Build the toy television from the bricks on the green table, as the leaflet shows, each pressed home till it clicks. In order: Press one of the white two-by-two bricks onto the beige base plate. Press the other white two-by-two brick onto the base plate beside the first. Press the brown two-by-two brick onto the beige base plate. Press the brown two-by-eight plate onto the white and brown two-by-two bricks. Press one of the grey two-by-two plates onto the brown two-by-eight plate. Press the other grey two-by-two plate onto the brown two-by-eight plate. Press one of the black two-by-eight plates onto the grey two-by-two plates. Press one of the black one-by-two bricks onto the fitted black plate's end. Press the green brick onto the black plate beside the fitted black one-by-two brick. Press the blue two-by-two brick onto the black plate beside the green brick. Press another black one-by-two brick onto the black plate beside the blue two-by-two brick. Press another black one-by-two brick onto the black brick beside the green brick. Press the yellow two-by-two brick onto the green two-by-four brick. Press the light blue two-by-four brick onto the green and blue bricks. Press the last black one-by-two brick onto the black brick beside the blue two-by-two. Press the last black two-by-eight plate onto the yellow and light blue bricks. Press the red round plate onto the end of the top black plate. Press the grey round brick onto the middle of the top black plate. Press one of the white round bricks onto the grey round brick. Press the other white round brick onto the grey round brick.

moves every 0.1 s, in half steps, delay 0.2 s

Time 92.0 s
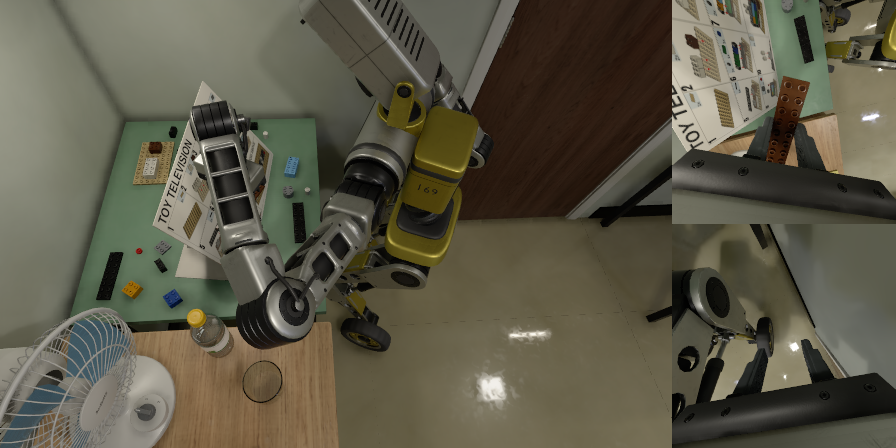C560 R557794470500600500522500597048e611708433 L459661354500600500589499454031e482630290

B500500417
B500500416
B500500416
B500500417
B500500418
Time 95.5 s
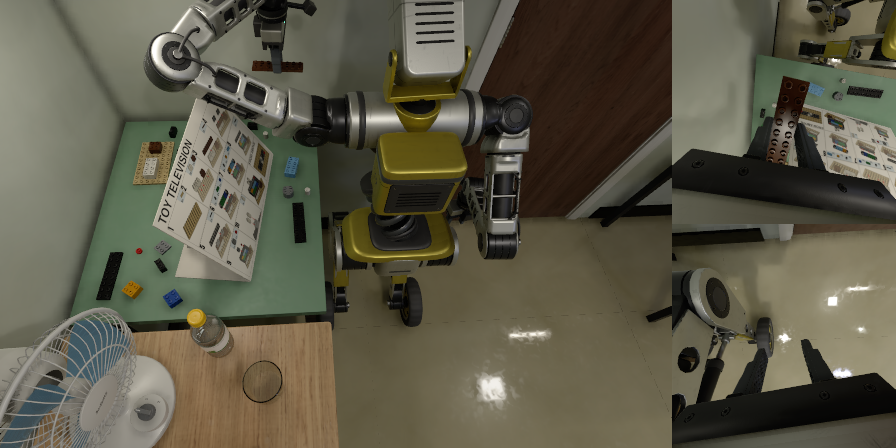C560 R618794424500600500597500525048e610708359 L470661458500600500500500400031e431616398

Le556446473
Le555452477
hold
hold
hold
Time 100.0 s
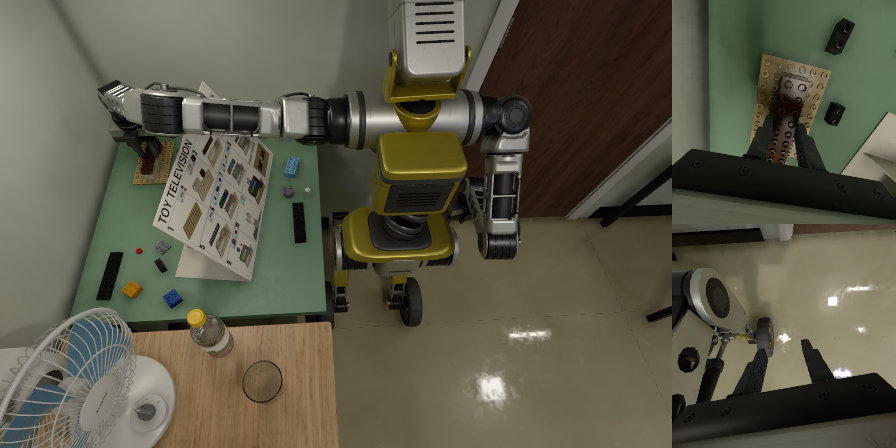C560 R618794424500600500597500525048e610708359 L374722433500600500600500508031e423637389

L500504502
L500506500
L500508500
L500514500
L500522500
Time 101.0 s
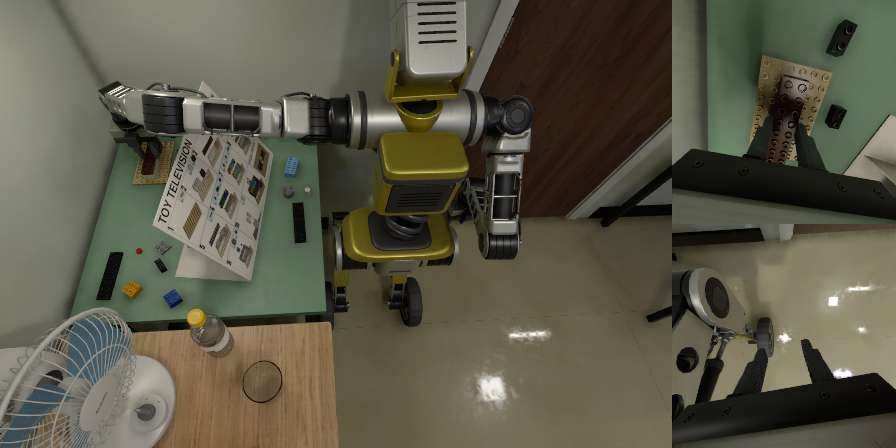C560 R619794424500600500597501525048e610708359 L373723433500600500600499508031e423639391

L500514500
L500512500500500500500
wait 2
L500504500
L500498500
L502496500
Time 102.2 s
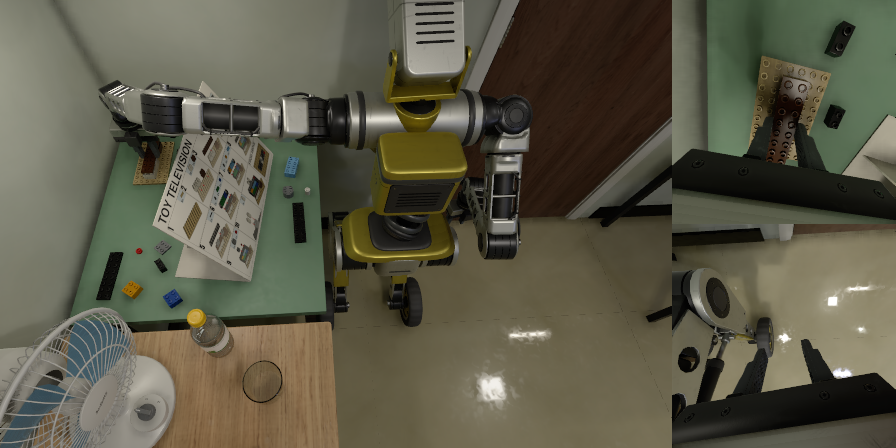C560 R618794424500600500597500525048e610708359 L374723434500600500600499508031e423638390

L500514500
L500522500
L500528500498502498500
L500532500
hold
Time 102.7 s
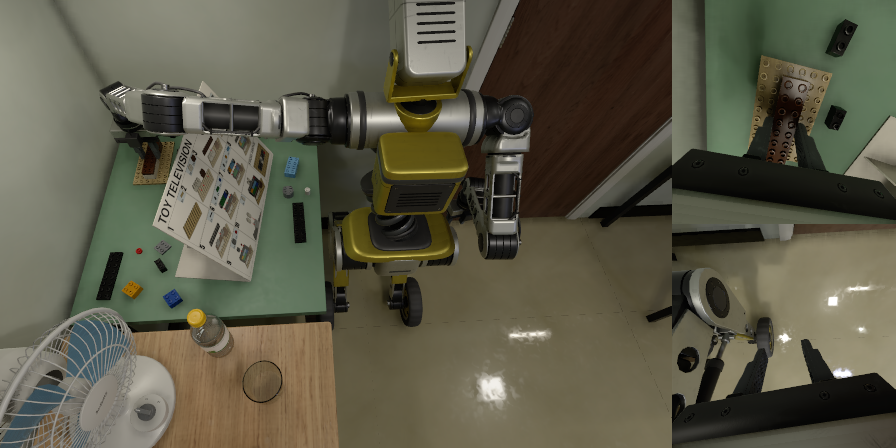C560 R619794424500600500597500525048e610708359 L374724434500600500600500508031e423639391

hold
L500520500
L500510500500500500500
hold
L500508500
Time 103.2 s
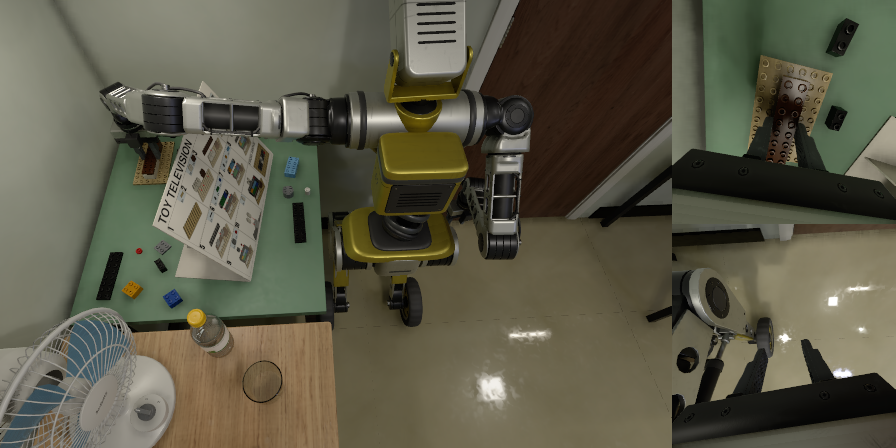C560 R618794424500600500597500525048e610708359 L374724434501600500600499508031e422639391

hold
hold
L498502500
hold
hold
L500502500
L500500500
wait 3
L500500500500500500510
L500500500500500500509
hold
hold
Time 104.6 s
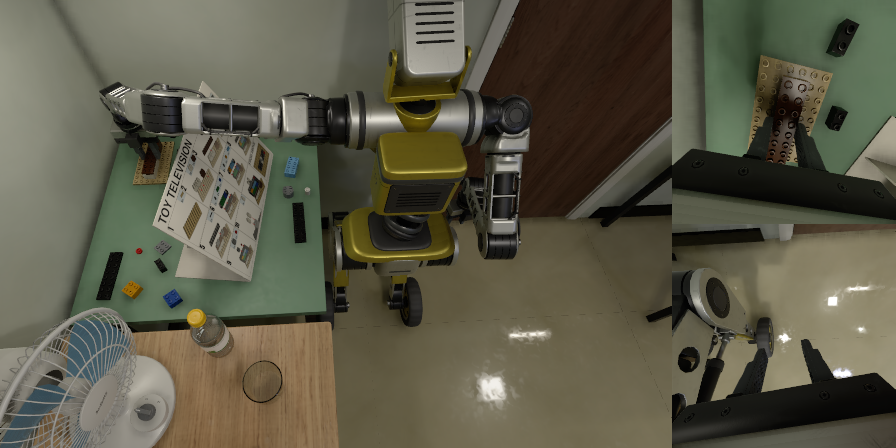C560 R618794424500600500597500525048e610708359 L374724434501600500600499508035e423639391

hold
L500498500
L500492500
L500480498
L502476498
L502484500
hold
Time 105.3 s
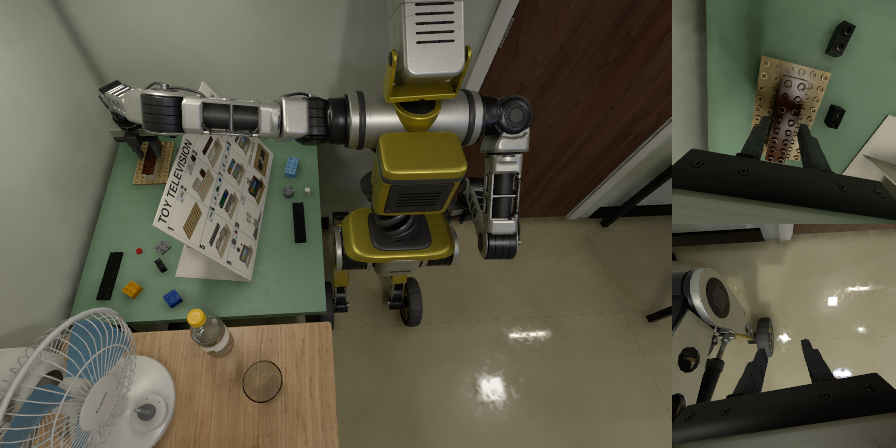C560 R618794424500600500597500525048e610708359 L374722434501600500600499508040e423638390

hold
hold
L500500500500500500460
hold
hold
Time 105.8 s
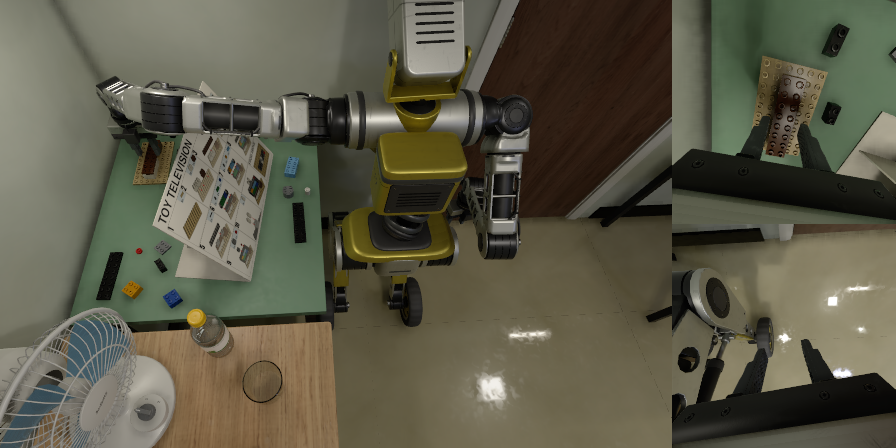C560 R618794424500600500597500525048e610708359 L374720434501600500600499508040e423637390

hold
L500502500
L500506500
L500512500
L500516500
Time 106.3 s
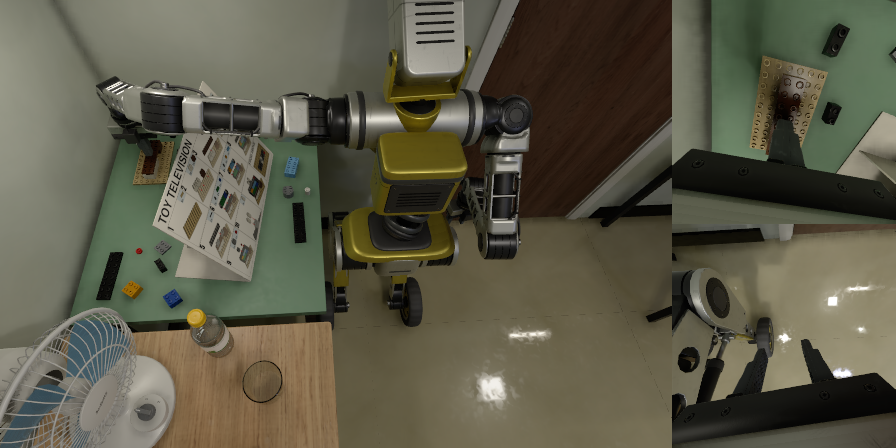C560 R618794424500600500597500525048e610708359 L374720434501600500600499508000e423637390

L500518500
L500520500
L500526500
L500532500498500500500
L500536500
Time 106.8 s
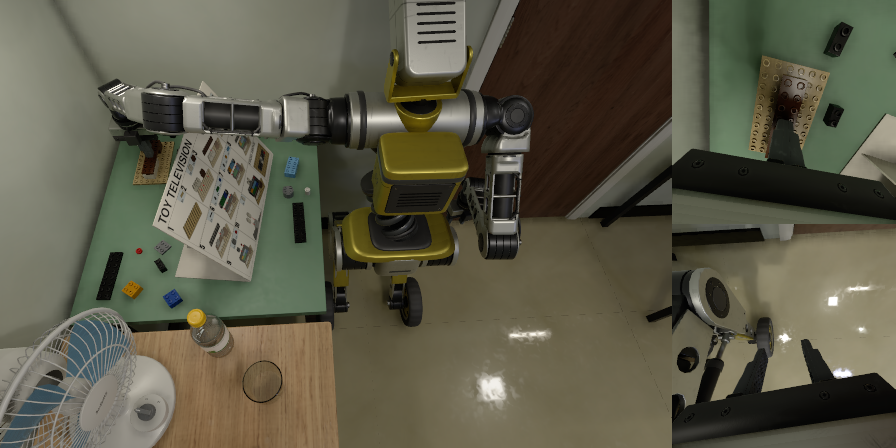C560 R619794424500600500597500525048e610708359 L374722434500600500600500508000e423638390

L500536500499502496500
L500538500499502494500
L500538500498502498500
L500540500498500502500
hold
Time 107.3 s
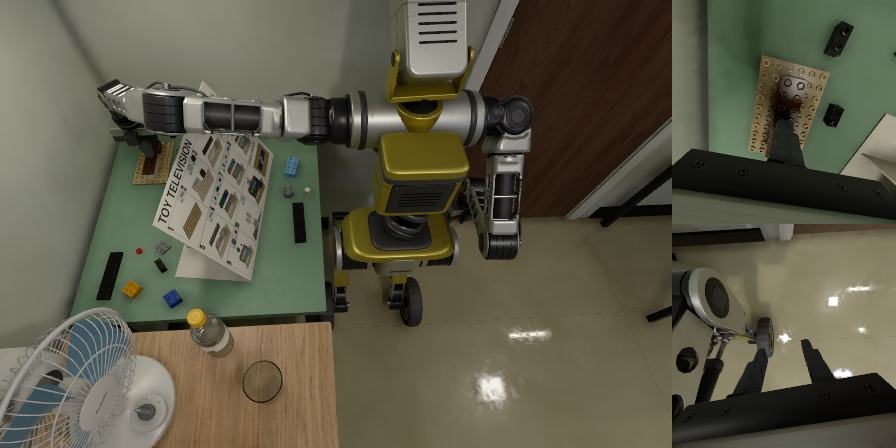C560 R619794424499600500597501525048e610708359 L374722434501600500600499508000e423639391

L500538500499502496500
L500528500
L500516500498502500500
L500500500
L500488500500500500500
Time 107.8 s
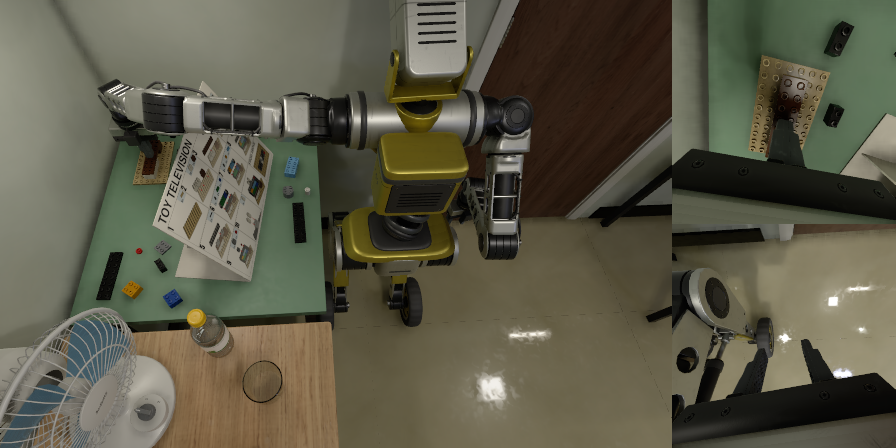C560 R618794424500600500597500525048e610708359 L374722434501600500600499508000e423638391

L500484500
hold
hold
L500500500500500500540
L500488500500500500540
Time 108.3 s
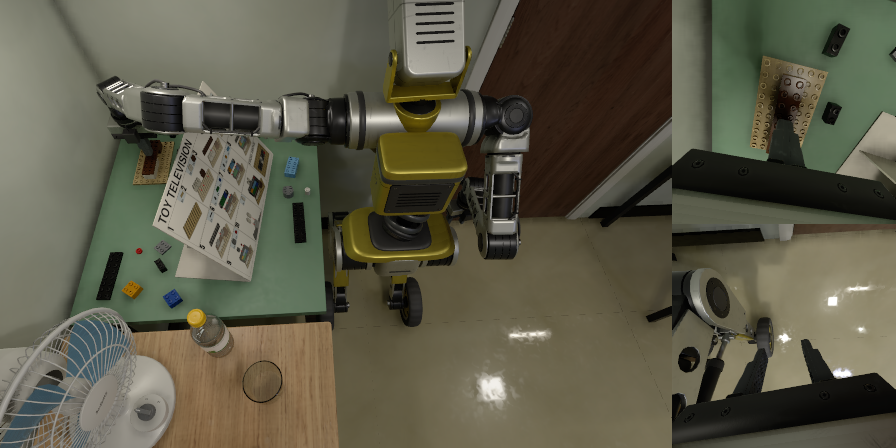C560 R618794424500600500597500525048e610708359 L374720434500600500600500508000e423637390

L500474500500500500540
L500464500500500500512
L500460500
L500464500
L500472500
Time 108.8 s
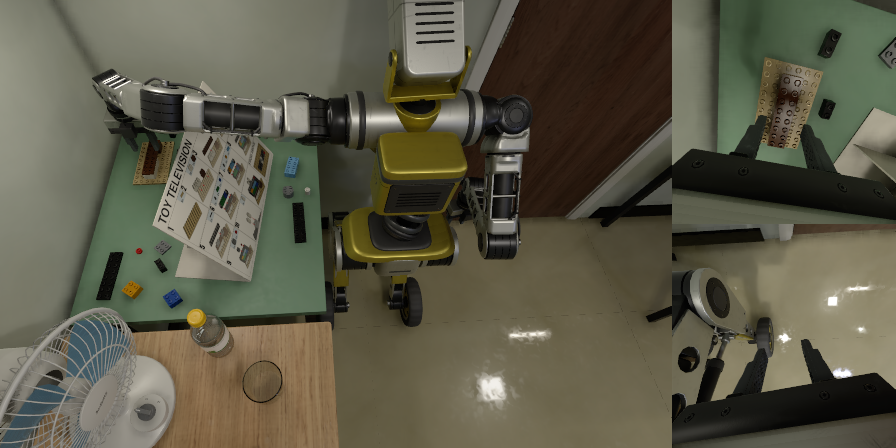C560 R618794424500600500597500525048e610708359 L374712434500600500600500508048e425634388

L500486500
hold
L500500500
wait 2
R500490500e500490500 L500490500e500494498
R500476500e500476500 L500476500e500478498
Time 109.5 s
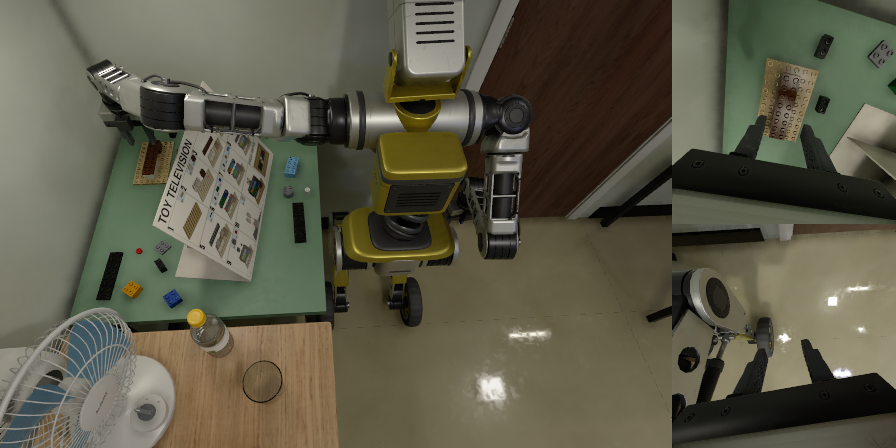C560 R618794424500600500597500525048e610708359 L374709434500600500600500508048e425632388

R500462500e500462500 L500460500e500464498
R500450500e500454498 L500450500e500456498
R500448500e501452496 L500448500e502452498
R500454498e500456498 L500454500e502454500
R500460500e500460500 L500460500e500460500
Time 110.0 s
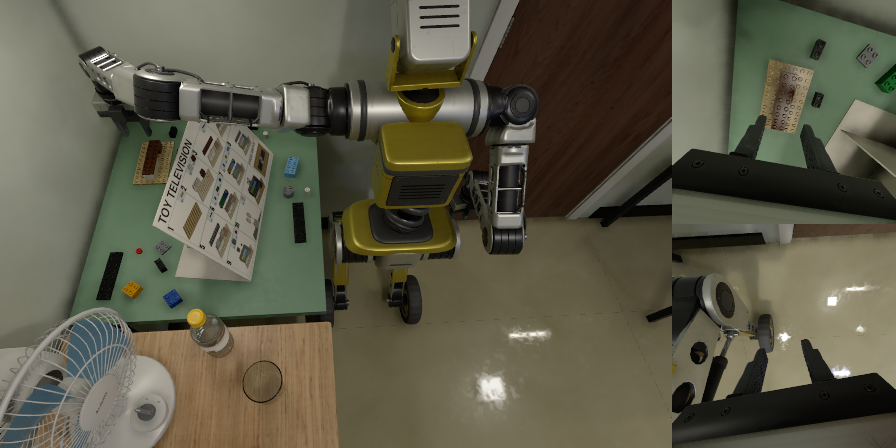C560 R618784424500600500597500525048e610700359 L374699434500600500600500508048e425625387

R500464500e500462502 L500466500e500462500
R500474500e499466504 L500476500e498466502
Re499482504 L500490500
hold
hold
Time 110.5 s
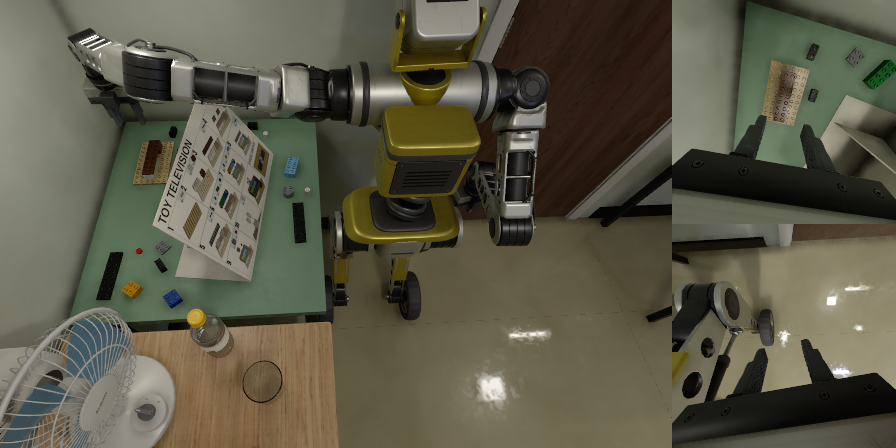C560 R618774424500600500597500525048e610689359 L374689433500600500600500508048e425614388

hold
hold
hold
Le503484510
Le507468521
Le509464527
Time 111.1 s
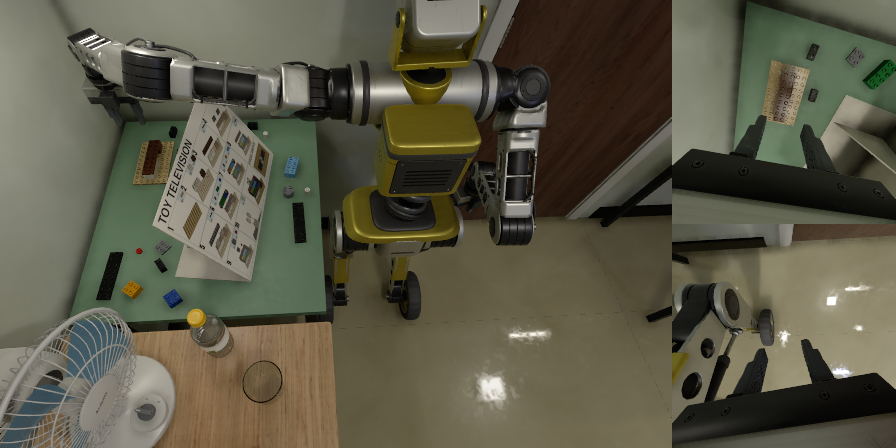C560 R618775424500600500597500525048e610689359 L374690433500600500600500508048e425614388

Le508468529
Le508470531
Le510472534
Le510474534
Le509476536
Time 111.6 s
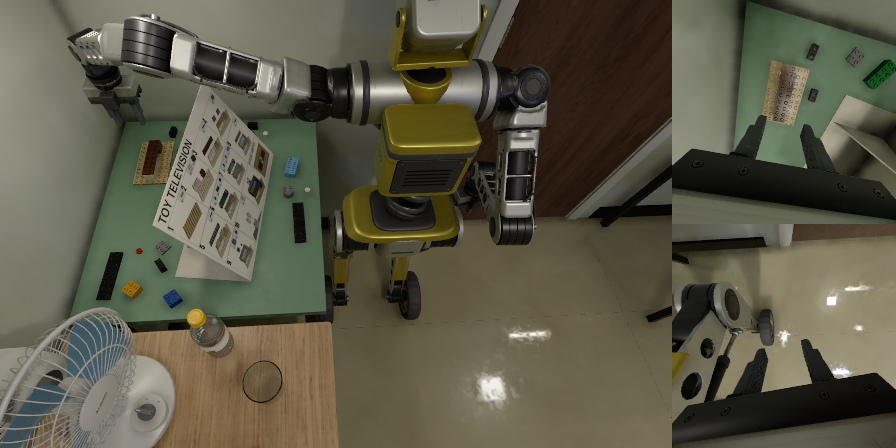C560 R618775424500600500597500525048e610689359 L374690433500600500600500508048e427605395

Le509478538
Le511480538
Le511484538
Le508488531
hold
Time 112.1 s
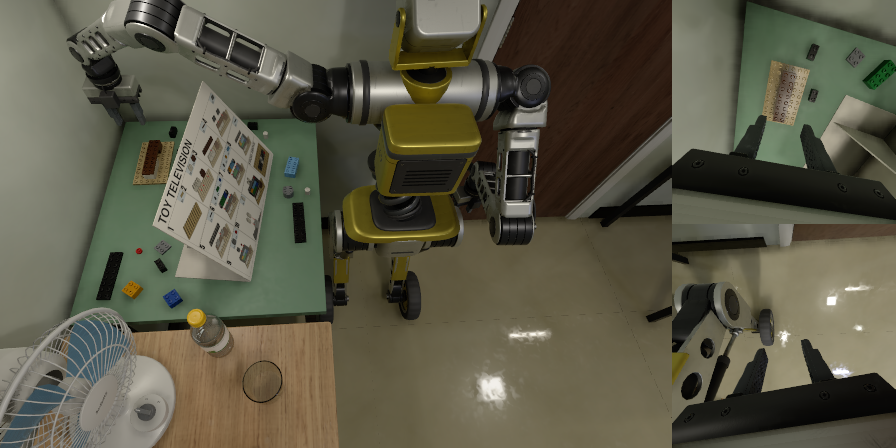C560 R618775424500600500597500525048e610689359 L374690434500600500600500508048e430599405

hold
hold
L506506485500496500500
L510514469500490500500
L514518453500484500500
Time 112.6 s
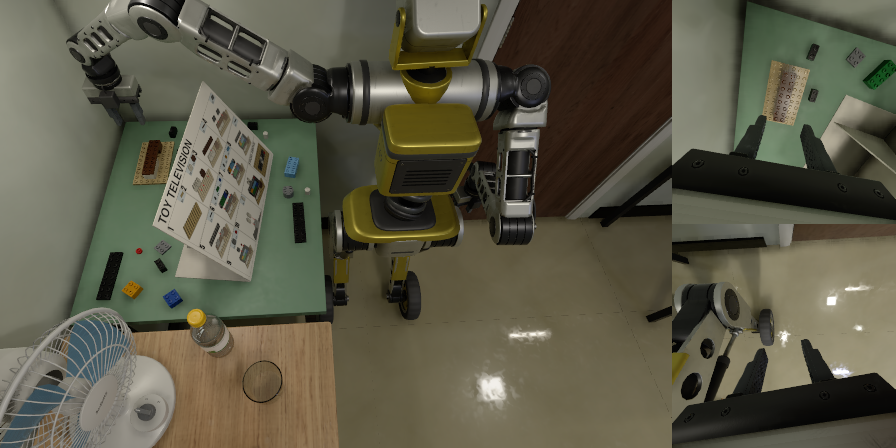C560 R618775424500600500597500525048e610689359 L374690433500600500600500508048e431597409

L518520442500480500500
L521522428500476500500
L525524415500472500500
L528524407500470500500
L529522405500468500500
